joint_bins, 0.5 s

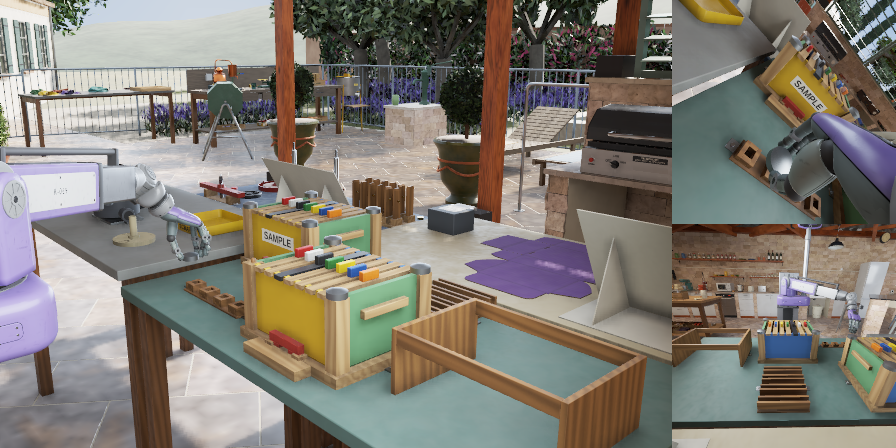R joints -42 81 152 -33 -60 53, 626 414 895, 0 -10 -99, 100 -3 0, 35, tips 15 28 123, 22 78 124, 3 78 125, -13 84 120, -28 84 106. Torso joints 691. Base. Camera -146 -1085 1398, 62 74 -25, 76 -65 0

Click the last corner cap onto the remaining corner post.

149 142 91 119 86 165 55 128 128 128 128 128 128 128 128 128 128 128 128 128 128 128 128 128 128 128
